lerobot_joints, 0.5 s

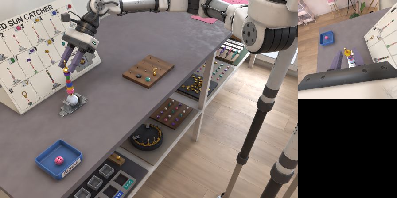R joints 65 81 -88 96 -68 54 -42, 822 -9 172, 33 67 -67, 89 -45 -1, 33. Torso joints 663. Camera 448 711 696, 10 -75 -65, -99 -16 3
{"j1.pos": 65.5, "j2.pos": 81.2, "j3.pos": -88.1, "j4.pos": 96.2, "j5.pos": -68.2, "j6.pos": 54.0, "j7.pos": -42.1, "grip.pos": 30, "t1.pos": 662.5}

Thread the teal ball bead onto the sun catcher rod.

{"j1.pos": 77.1, "j2.pos": 79.9, "j3.pos": -88.6, "j4.pos": 101.7, "j5.pos": -65.5, "j6.pos": 57.8, "j7.pos": -48.0, "grip.pos": 30, "t1.pos": 664.5}
